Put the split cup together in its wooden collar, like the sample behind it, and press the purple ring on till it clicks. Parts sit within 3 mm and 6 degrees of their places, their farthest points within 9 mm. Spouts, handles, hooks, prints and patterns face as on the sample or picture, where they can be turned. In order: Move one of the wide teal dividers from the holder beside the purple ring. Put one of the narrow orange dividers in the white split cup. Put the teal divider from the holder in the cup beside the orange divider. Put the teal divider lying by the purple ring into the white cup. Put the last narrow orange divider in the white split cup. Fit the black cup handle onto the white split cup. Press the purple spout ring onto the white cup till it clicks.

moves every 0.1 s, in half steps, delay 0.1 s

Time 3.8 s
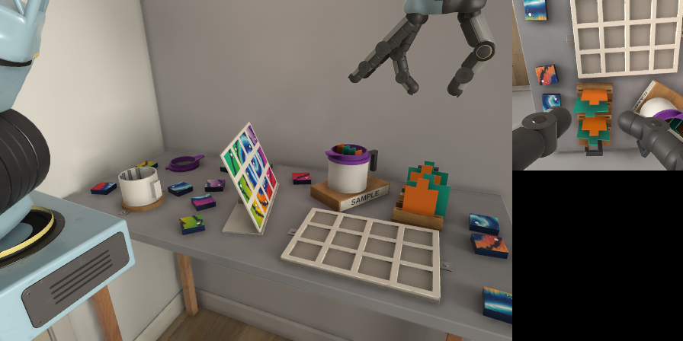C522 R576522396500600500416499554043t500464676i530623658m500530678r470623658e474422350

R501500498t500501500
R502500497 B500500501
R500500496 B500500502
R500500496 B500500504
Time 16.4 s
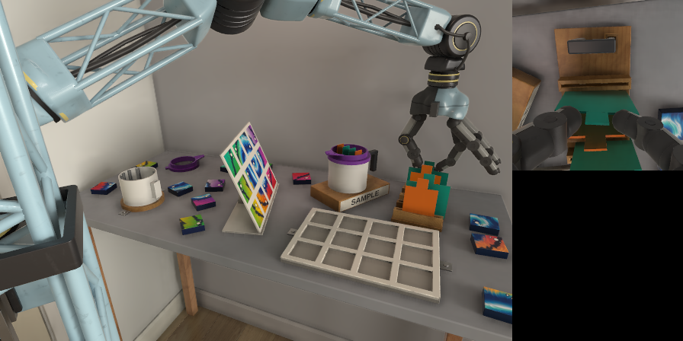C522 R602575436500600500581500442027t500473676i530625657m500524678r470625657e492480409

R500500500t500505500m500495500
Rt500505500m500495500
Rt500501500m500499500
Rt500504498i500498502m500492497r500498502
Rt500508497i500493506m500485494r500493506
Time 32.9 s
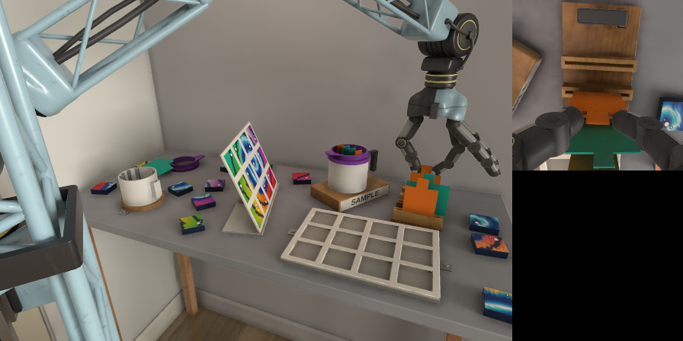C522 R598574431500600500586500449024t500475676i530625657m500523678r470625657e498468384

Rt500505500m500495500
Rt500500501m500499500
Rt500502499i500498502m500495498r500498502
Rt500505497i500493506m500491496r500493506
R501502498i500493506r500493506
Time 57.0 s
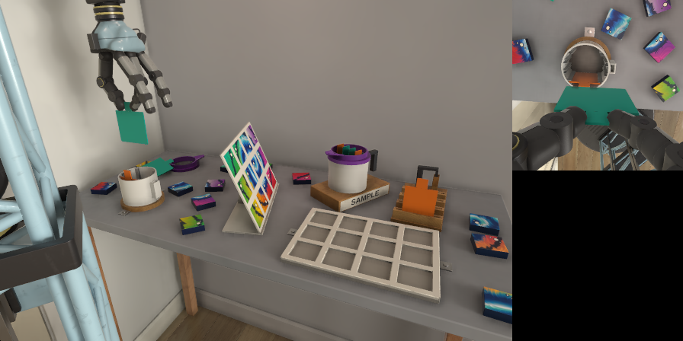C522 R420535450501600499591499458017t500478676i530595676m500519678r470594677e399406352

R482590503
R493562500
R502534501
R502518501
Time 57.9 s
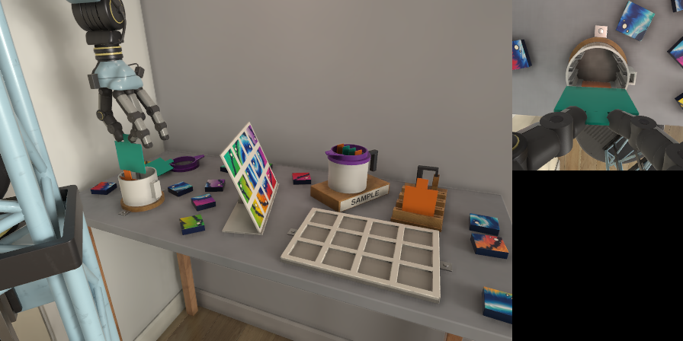C522 R417553451500600500591500458017t500478676i530595676m500519678r470594677e404407364

R498506499501502498500
R497510501500504496500e508502503
R497510498e508502503
R500510500e507500504
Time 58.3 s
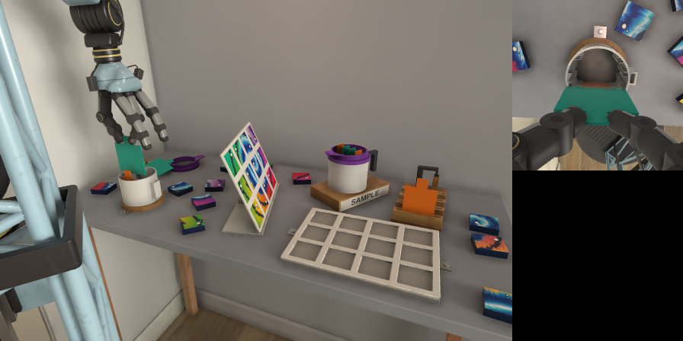C522 R416554451502600500590499457017t500478676i530595676m500519678r470594677e404408364

R500508500501500498500e504500505
R500508500
R500508500
R500508500
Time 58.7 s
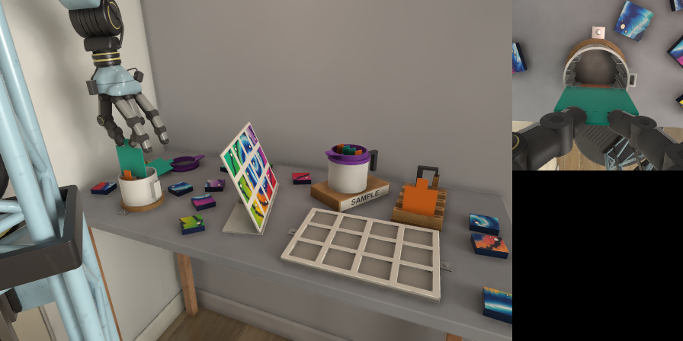C522 R417556450503600501590498457017t500478676i530595676m500519678r470594677e406408365

R500508500
hold
hold
hold
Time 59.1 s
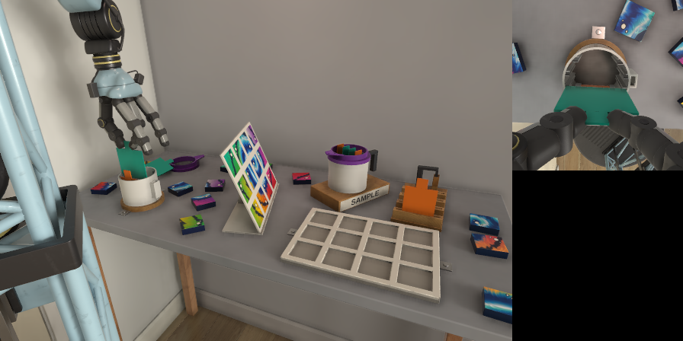C522 R416557450503600501590498457017t500478676i530595676m500519678r470594677e406408366

R500510500
R500524500
R500546500
R500558500
R499564502e533516553
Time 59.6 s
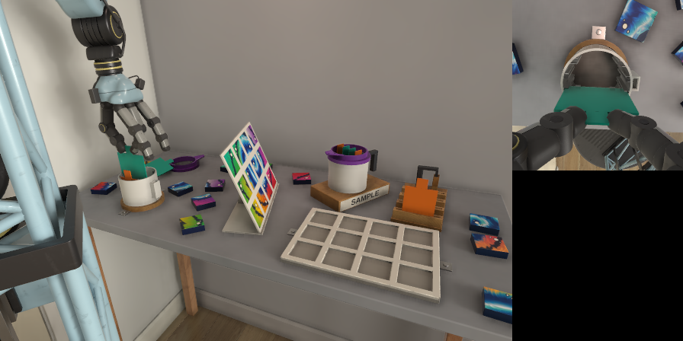C522 R417562450503600500590498457017t500478676i530595676m500519678r470594677e408409370

R501560503
R500546500
R498530499
R499514497e511504509
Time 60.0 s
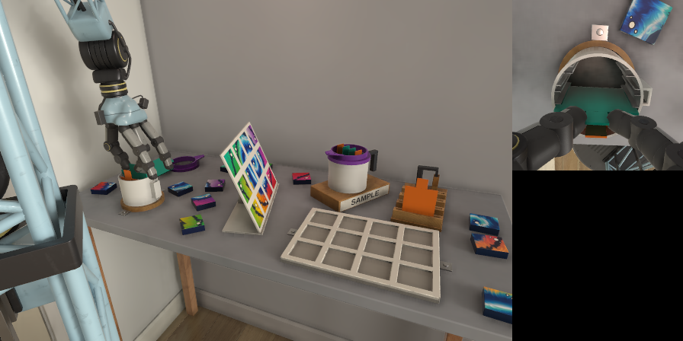C522 R417574451502600500590498457017t500478676i530595676m500519678r470594677e414412380

hold
hold
hold
Rt500505499m500492498
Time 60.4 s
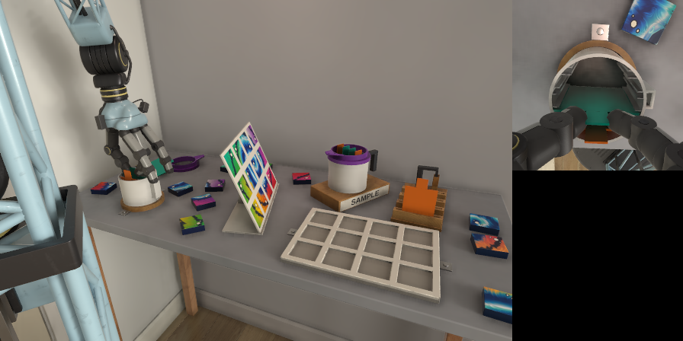C522 R416575450502600501590498457017t500478676i530595676m500519678r470594677e415413381

R500500500t500502499m500497499
Rt500499500m500501500
hold
Rt500499500
Rt500498500m500501500
Rt500496500m500503500
Rt500492500i500510495m500508499r500510495
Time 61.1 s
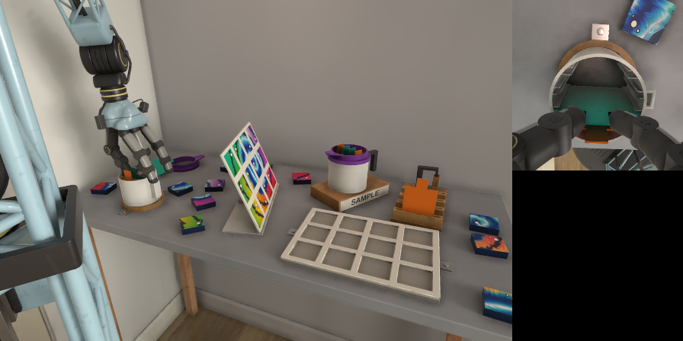C522 R416575450503600501590498457021t500477676i530595676m500521679r470594677e415413381

Rt500487500i500520489m500510499r500517491
Rt500483500i500520489m500511500r500517490
Rt500481499i500515490m500511500r500516489
Rt500480499i500512491m500511500r500513490
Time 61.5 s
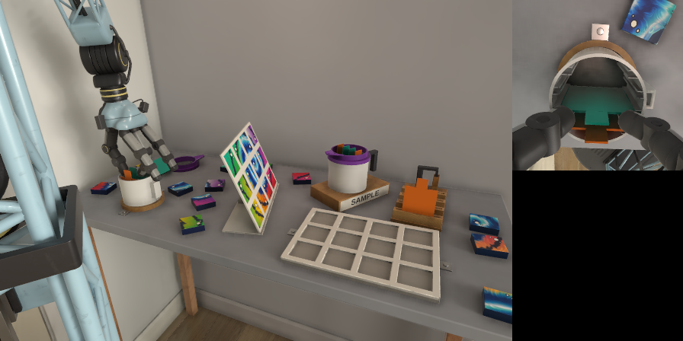C522 R416575450503600501590498457044t500464676i530614666m500531678r470610668e415413381

Rt500482499i500509493m500512500r500511491
Rt500487500i500506495m500513500r500508494
Rt500493501m500512500
Rt500495501i500501499m500512500
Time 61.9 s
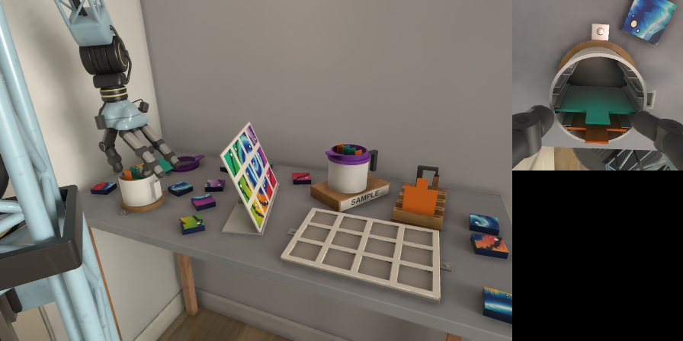C522 R416575450503600501590498457077t500446675i530623658m500546678r470624658e415413382

Rt500493501i500503497m500511500
Rt500492500m500511500
Rt500494500
hold
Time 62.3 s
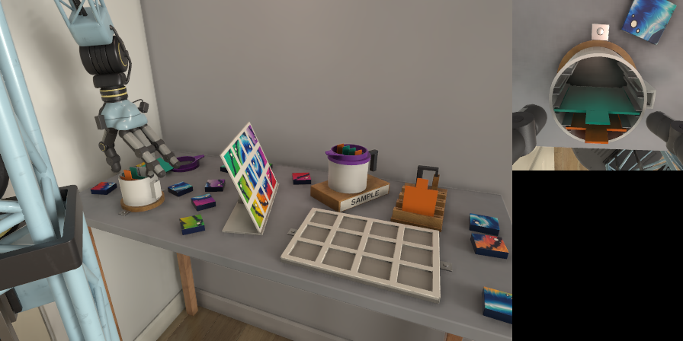C522 R416575450503600501590498457097t500438676i530622659m500559678r470625657e415413382

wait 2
R500498500
R500484500
R499468506500502500500
R499460535500508500500
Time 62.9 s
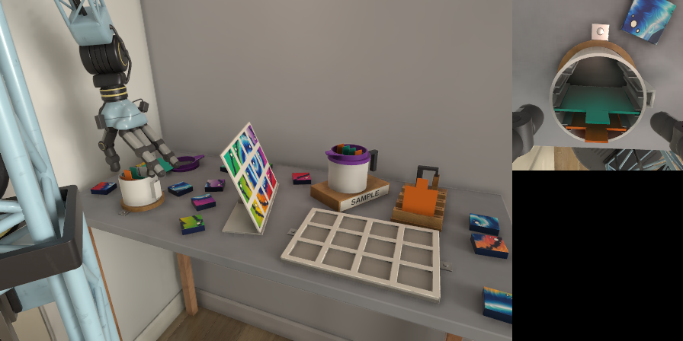C522 R416575450503600500590498457101t500437676i530622659m500561678r470625657e415412381

R497466569499514502500
R499480600499522502500e525522554
R496494613499524502500e542532573
R497500618501526503500e546540581
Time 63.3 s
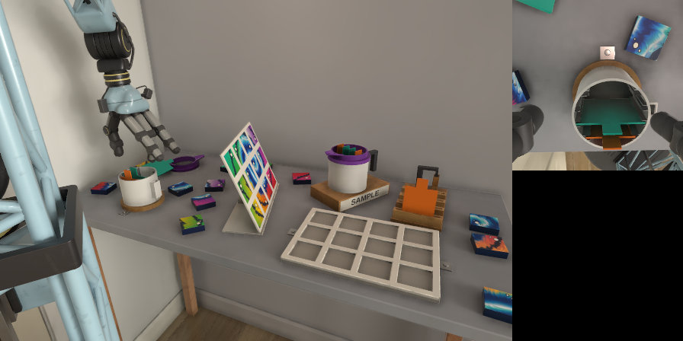C522 R416568462502600500586498449101t500437676i530622659m500561678r470625657e415413384

R495502622502526501500e543542581
R496500620502526501500e542546580
R494502619502526501500e540550579
R498516609502524501500e538556578
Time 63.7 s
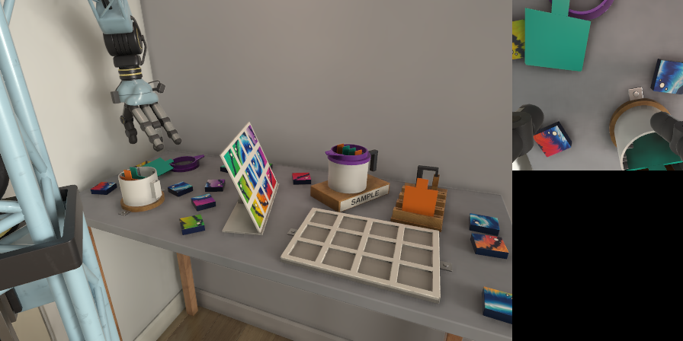C522 R415568487501600499575499434101t500437676i530622659m500561678r470625657e425422400

R496530594502520501500e537558573
R498540560502514501500e528546553
R499538528e523530531
R501526506504502500500e516514512
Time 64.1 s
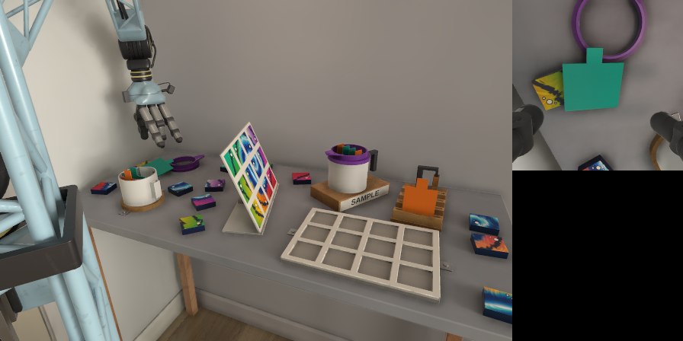C522 R415572504500600498565499424101t500437676i530622659m500561678r470625657e432434415

R503514499e510504504
Re503500499
R498500499
R498500499
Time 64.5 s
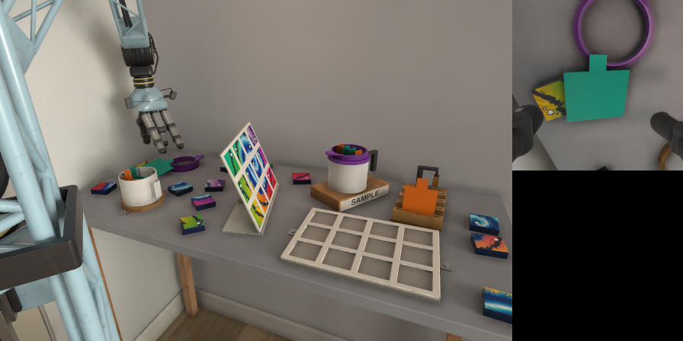C522 R415576506500600500564500423101t500437676i530622659m500561678r470625657e434436417

hold
hold
R507514504502498504500
R515532507505496510500
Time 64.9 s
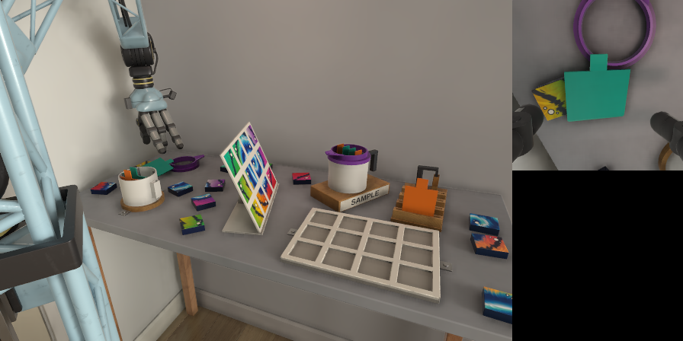C522 R415577506500600500564500423101t500437676i530622659m500561678r470625657e434436417

R524548510508494514500
R526552511510492518500
R520542510509494515500e559534504
R515532507507496511500e547526501
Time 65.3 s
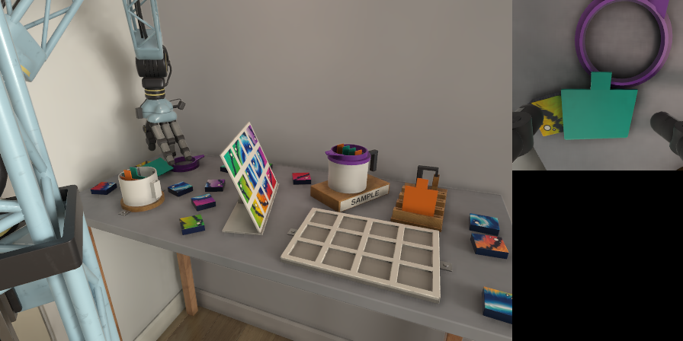C522 R419586509490599505567511426101t500437676i530622659m500561678r470625657e442440419

R508518505e528516501
R505512503502498504500
hold
hold
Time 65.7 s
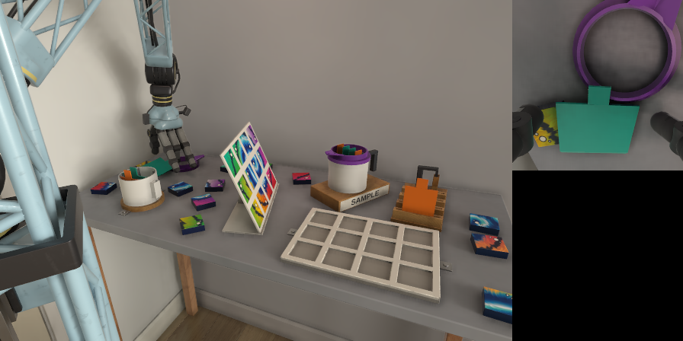C522 R421590510485599508567516428101t500437676i530622659m500561678r470625657e449445419

hold
hold
hold
R500502500501500498500
R498506499504502498500
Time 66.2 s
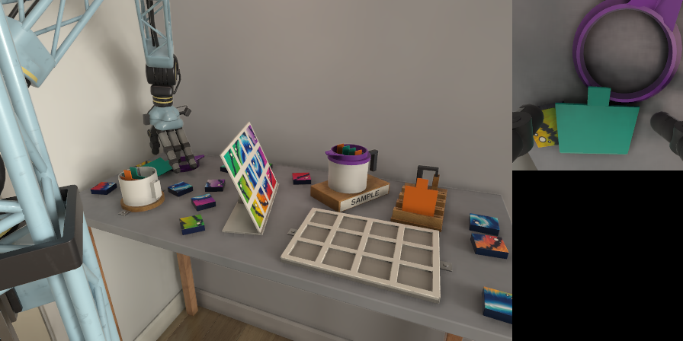C522 R421590510485599508567516428101t500437676i530622659m500561678r470625657e450445419

R497510501504502498500
R497512501
R499512502
R500512500
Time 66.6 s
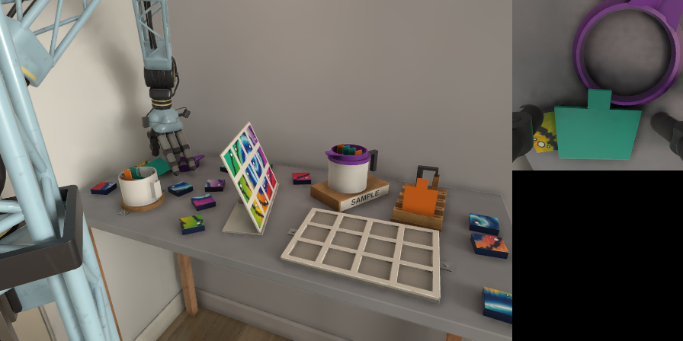C522 R420592510486599510567516427101t500437676i530622659m500561678r470625657e448445420

R497510501
R497510501
R497508501
R500506500
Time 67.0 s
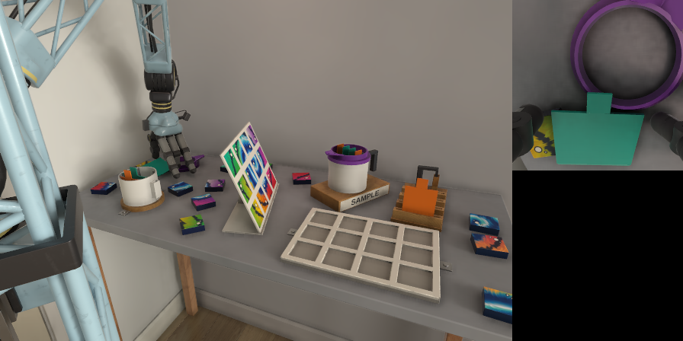C522 R420594510486599510567516427101t500437676i530622659m500561678r470625657e448446421

R500504500
hold
R500500500
hold
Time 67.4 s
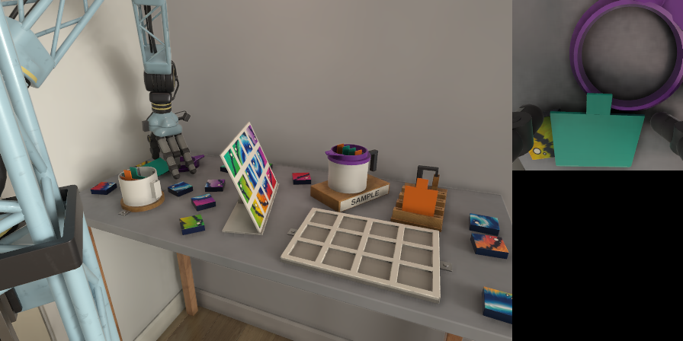C522 R420594510487599509567516427101t500437676i530622659m500561678r470625657e448446422

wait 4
Rt500506500i500503497m500497500
Rt500508500m500495500
Rt500507500
Rt500502500i500503497m500494500
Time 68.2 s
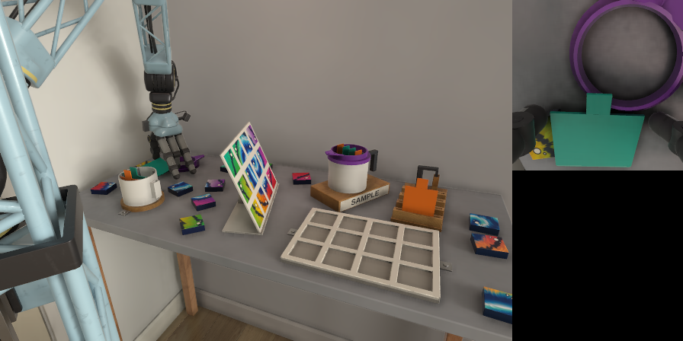C522 R420594510487599510567516427093t500442676i530622660m500558678r470625657e448446421

Rm500495500
Rm500495500
Rt500502500m500495500
R500500500t500503500m500495500
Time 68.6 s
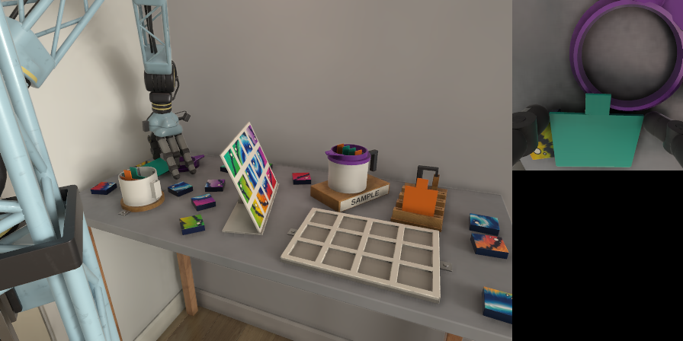C522 R420594510487599510567516427087t500442676i530621660m500553678r470625657e448446421

Rt500505500m500495500
Rt500502500i500503497m500496500r500499501
Rt500504500i500499500m500493500r500496504
Ri500497503r500493506
Rt500505500i500496503m500492500r500492507
Ri500497502r500493506
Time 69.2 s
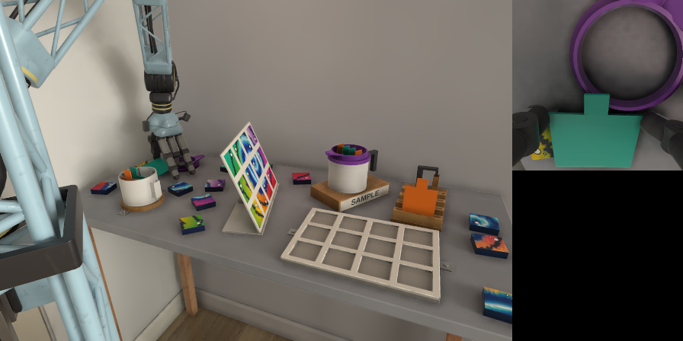C522 R420594510487599510567516427084t500443676i530617664m500551678r470620661e448446421

Ri500497502r500494505
R500502500i500495504
Ri500494504
Ri500496503
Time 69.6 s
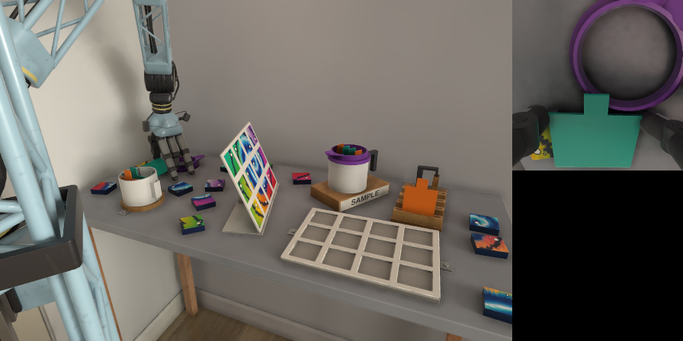C522 R420595510487599510567516427084t500443676i530613667m500550678r470613667e448446421

Ri500499500
Ri500499500
hold
Ri500496502
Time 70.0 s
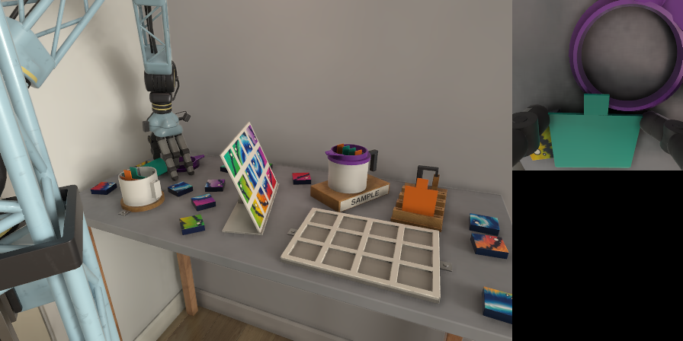C522 R420594510487599510567516427084t500443676i530608669m500550678r470613667e448446421

Ri500495503
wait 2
R500498500
R499494502
R499488502
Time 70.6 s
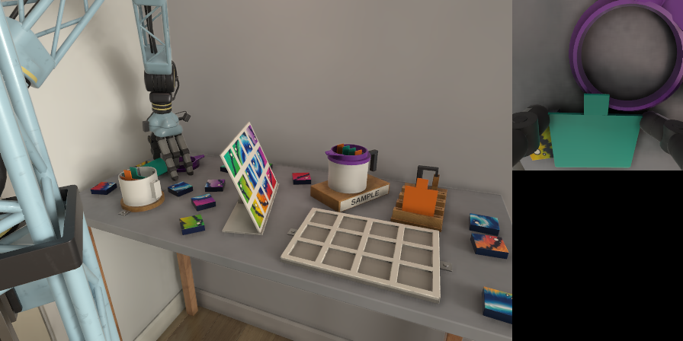C522 R420594510487599510567516427084t500443676i530604672m500550678r470613667e448446421

R500484500
R500478500
R500476500
R498476499
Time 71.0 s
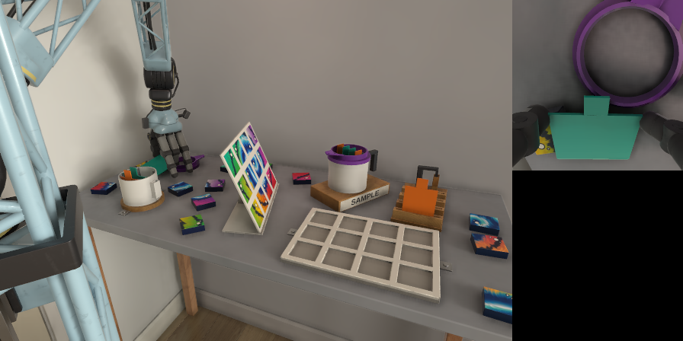C522 R420591510487599510567516427084t500443676i530604672m500550678r470613667e448444420

R500480500
R500486500
hold
hold
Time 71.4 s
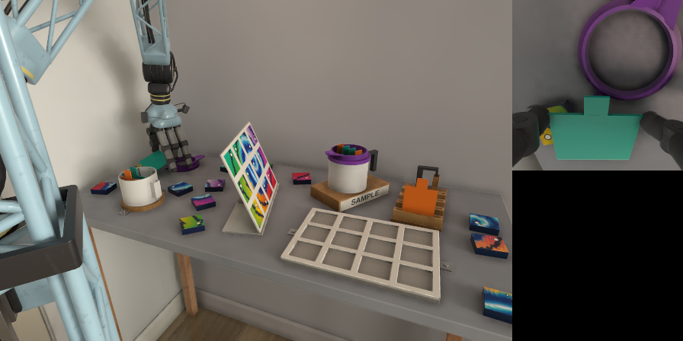C522 R420587510487599510567516427084t500443676i530604672m500550678r470613667e447442418

hold
hold
R500498500
hold
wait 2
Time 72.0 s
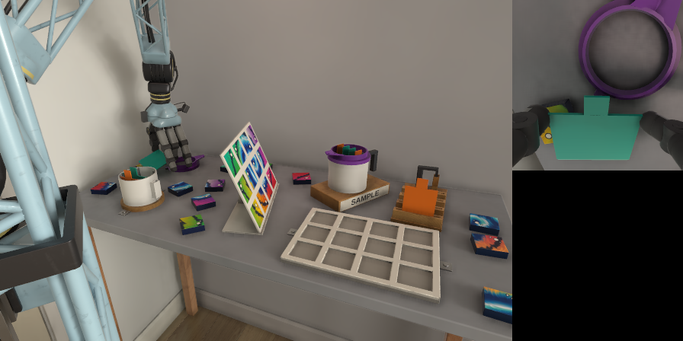C522 R420587510487599510567516427084t500443676i530604672m500550678r470613667e447442418

R499486497507496493500t500506500i500499500m500492499
R499470494514494485500i500497501r500498501
R495448492520488475500i500496502m500491499e433438460
R496442491524484473500r500497502
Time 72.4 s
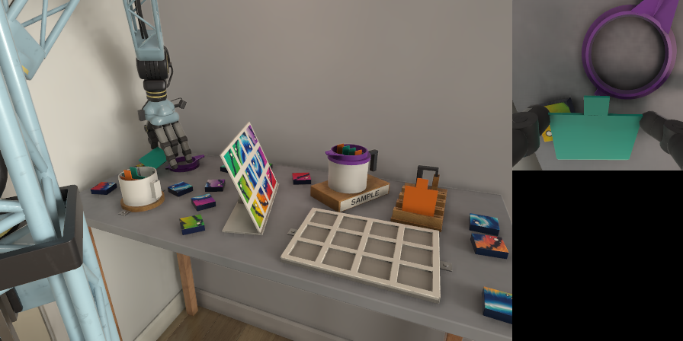C522 R420583510493598516570516430083t500444676i530601673m500550678r470611668e443438416

R497450489523474479500i500497502r500495503
R500462486517466487500r500494504
R503472488511460493500
R502476489509456496500
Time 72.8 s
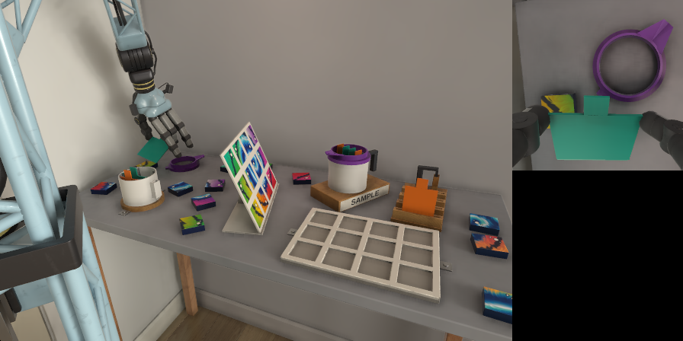C522 R420574508501596529584515448083t500444676i530598675m500550678r470606671e433428406

R501478487508454498500e560502460
R503478488510454499500e573508458
R505478489510454499500e578512459
R503478488510454499500e579516460
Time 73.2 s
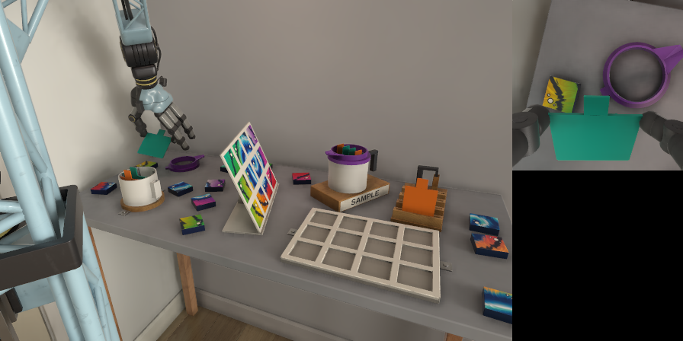C522 R420569505493593535596516478083t500444676i530598675m500550678r470605672e443427398

R503478488509454501500e581524461
R503480488509454501500e585532461
R502480489509452501500e589538464
R500480488510452499500e591546465
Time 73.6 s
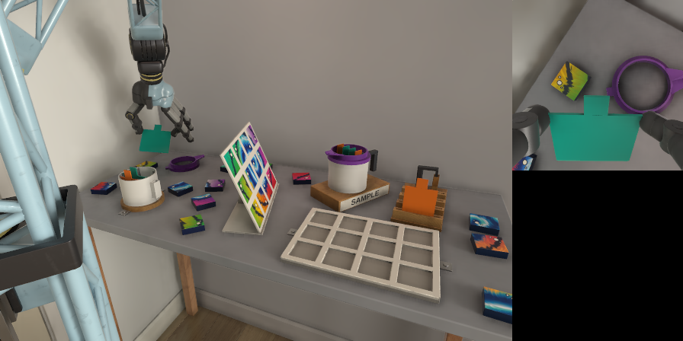C522 R420565503482591537598515512083t500444676i530598675m500550678r470605672e458431390

R502478489510454499500e589550466
R502478489510454499500e590558469
R503480488509454501500e588564472
R504484486508454503500e589574475
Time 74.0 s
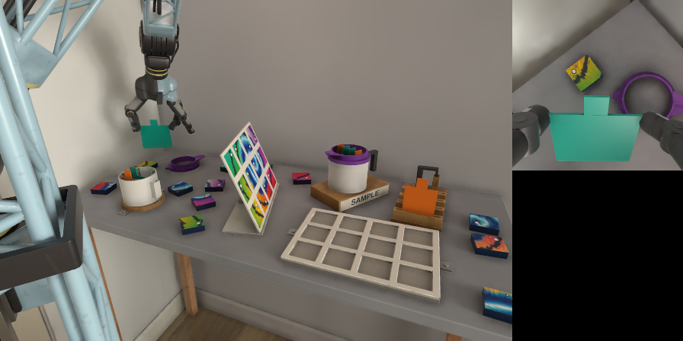C522 R420560501471589536589511544083t500444676i530598675m500550678r470605672e475440383

R504486482506454506500e591586479
R504488479504454509500e591598483
R505492477503454511500e584602486
R503492476503454511500e573600493
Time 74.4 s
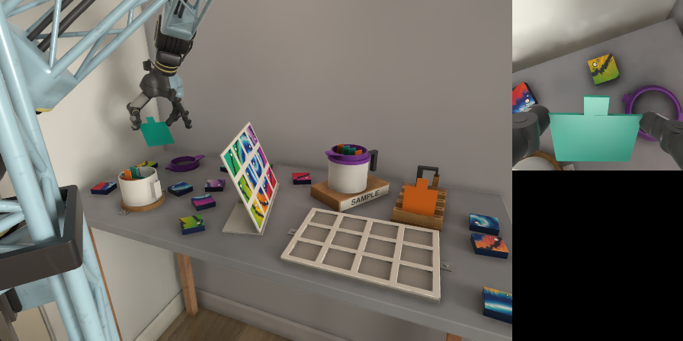C522 R421557497457586528570512570083t500444676i530598675m500550678r470605672e492456378

R503492476503454511500e559594499
R503492476503454511500i500499500e549590505
R503492476503454511500e540586511
R503492476503454511500e532578517
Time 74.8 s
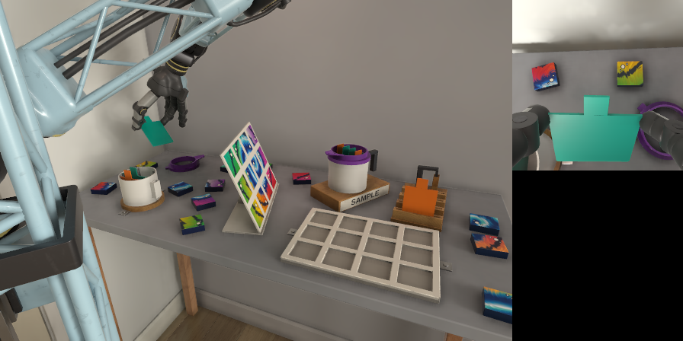C522 R421555491445582515543513589083t500444676i530597675m500550678r470605672e505475377

R503492476504454509500e523570524
R502492478504454509500e516564527
R500492477504454509500e510558532
R500490477501454510500e506552536
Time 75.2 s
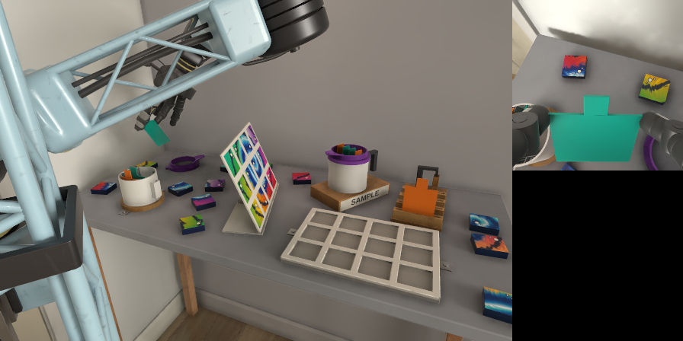C522 R422553486437578498512512599083t500444676i530597675m500550678r470605672e510489380

R500490477501452510500
R500490477501452510500
R500492477504454509500
R500494477501456510500e493538541
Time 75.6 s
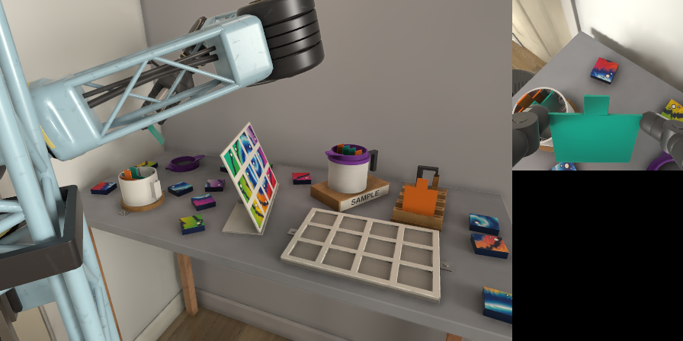C522 R423551481435573479478509597083t500444676i530597675m500550678r470605672e511499387

R498498473496456514500e492550547
R495504474488458519500
R493508470485460521500
R493510470482462522500
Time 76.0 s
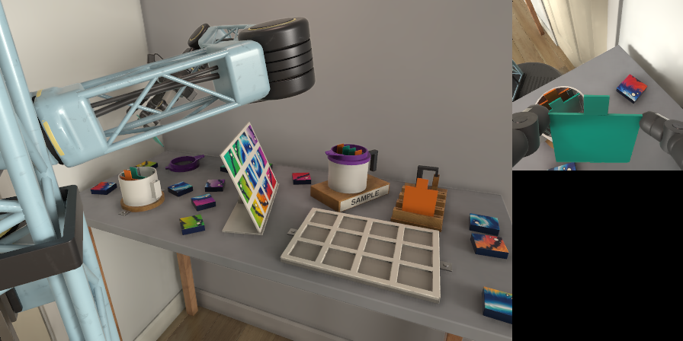C522 R423550475437565458450507586083t500444676i530597675m500550678r470605672e510508396

R493512470482462522500
R491512469482462522500e477538552
R492512467482460522500e472502549
R491512466482460522500e469478546
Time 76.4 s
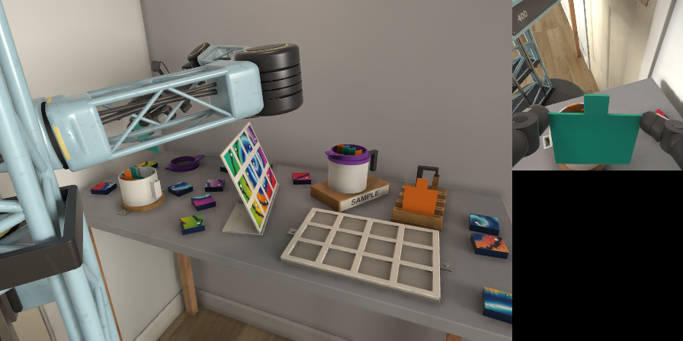C522 R421552468442549435428506569083t500444676i530597675m500550678r470605672e507518405

R491514469483464520500e469480546
R493518470484470518500e473490540
R493522474490480513500e481492526
R494522480494490506500e490488513
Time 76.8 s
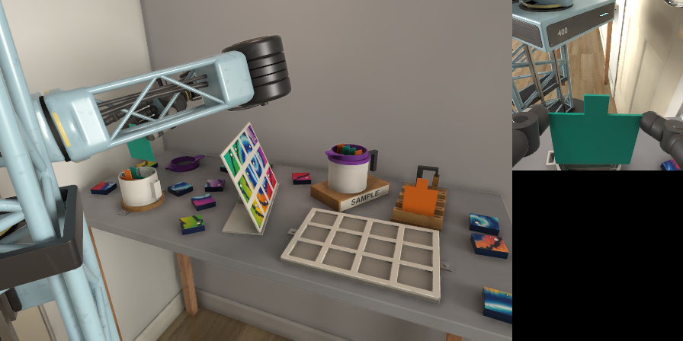C522 R420555461454533418413501550083t500444676i530597675m500550678r470605672e501515414

R497518486e496478500
R498512492e496476500
R499506497
hold
